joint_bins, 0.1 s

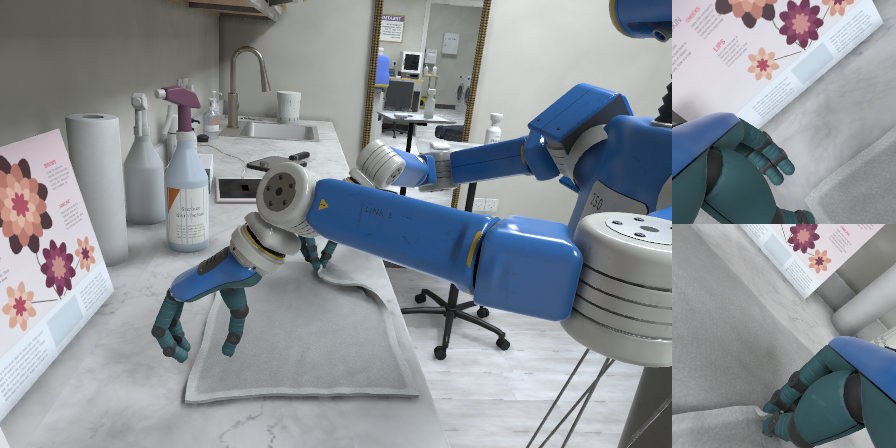R joints 49 49 -44 113 41 -80 52, 591 -121 951, 2 0 -100, 99 17 3, 0, tips 14 38 125, 22 50 126, 3 49 126. L joints 73 57 -67 81 61 -64 51, 722 236 989, 0 0 -100, -99 -10 0, 38, tips 15 -20 124, 21 -73 125, 4 -73 125. Torso joints 606. Base. Camera 595 762 1349, -4 -94 -34, -100 1 8

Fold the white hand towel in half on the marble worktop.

128 130 130 132 130 126 128 0 128 128 128 128 128 128 128 128 128 128 128 128 128 128 128 128 101 128 128 128 128 128 128 128 128 128 128 128 128 128
